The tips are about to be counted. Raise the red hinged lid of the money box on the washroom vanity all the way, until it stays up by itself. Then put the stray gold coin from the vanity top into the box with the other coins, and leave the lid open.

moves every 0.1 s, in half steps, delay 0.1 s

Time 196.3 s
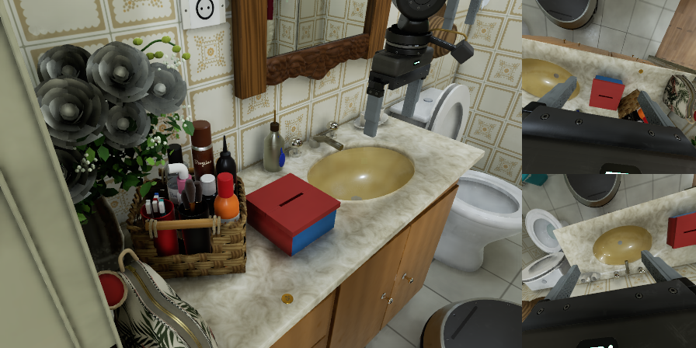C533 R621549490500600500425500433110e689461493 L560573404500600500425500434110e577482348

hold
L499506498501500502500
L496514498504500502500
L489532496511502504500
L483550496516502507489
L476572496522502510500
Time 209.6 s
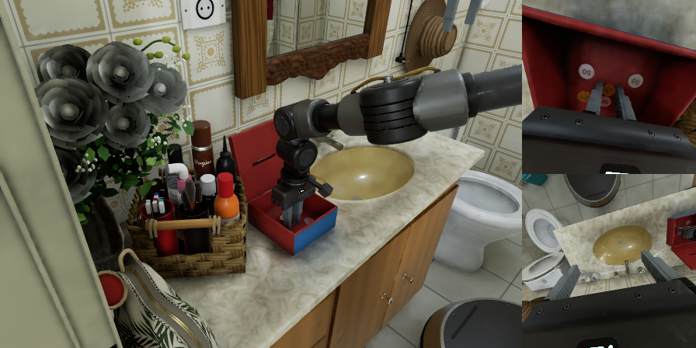C533 R621549490500600500425500433110e689461493 L522660436500600500425500434023e557562396

L500498500500500500510
L501498502500500500508
hold
hold
L500490500
L502472499
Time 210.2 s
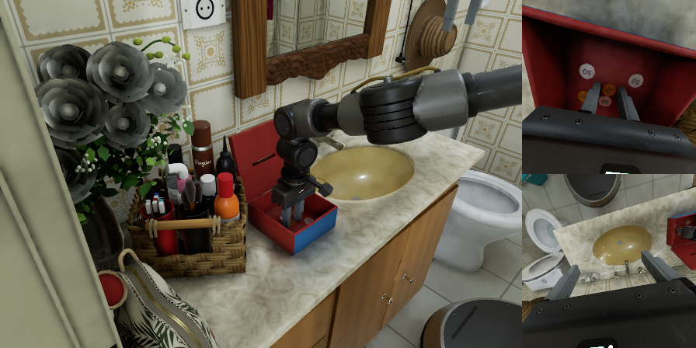C533 R621549490500600500425500433110e689461493 L522660436500600500425500434031e557562395

L502446496
L505422493
L511406488500500500515e484440456
L520396480e483424449
L528402468499500498531e490422441
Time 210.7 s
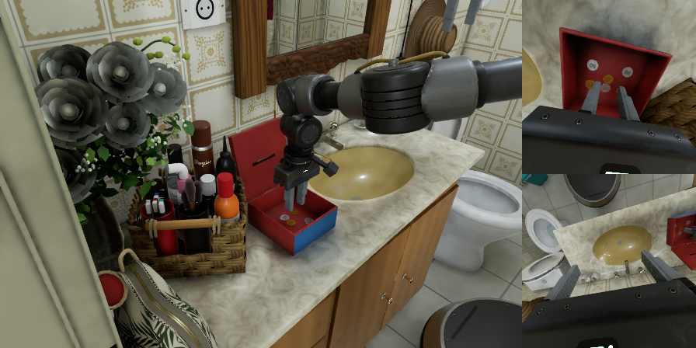C533 R621549490500600500425500434110e689461493 L524639434499600500425500434044e554549385

L538418458e494426440
L539440457499500498512e499438443
L536464462e501456455
L525482474e501474470
hold
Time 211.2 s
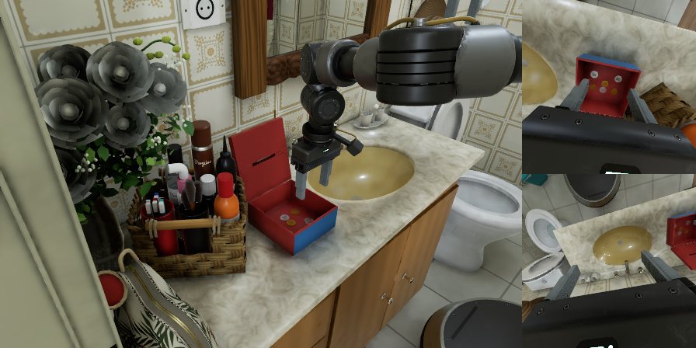C533 R621549489500600500425500433110e688461493 L533625424499600500425499434070e553535372

L503498497
hold
hold
hold
hold
hold
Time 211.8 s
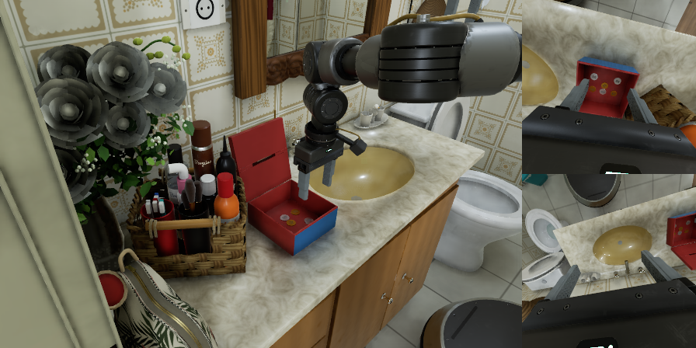C533 R621549489500600500425500434110e689461493 L533625424500600500425500434070e553535371

hold
hold
hold
hold
hold
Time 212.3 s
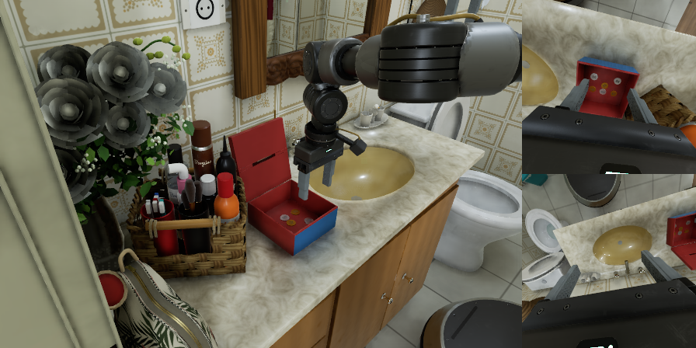C533 R621549490500600500425500434110e689461493 L533625424500600500425500434070e553535371

hold
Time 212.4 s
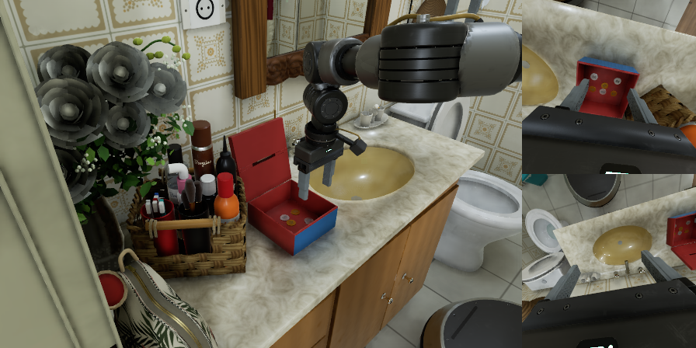C533 R621549489500600500425500434110e689461493 L533625424500600500425500434070e553535371

hold
hold
hold
L500500500
done
